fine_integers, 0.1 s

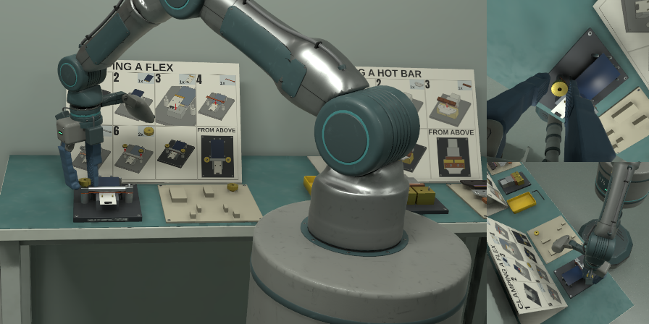R 599 380 62, 4 -8 -100, 40 -91 8, 32. Camera -1053 498 727, 90 -25 -34, -24 -97 7
59856,37990,6202,29945,6262,307,3154

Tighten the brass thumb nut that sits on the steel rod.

59917,37999,6193,29938,6276,318,1554
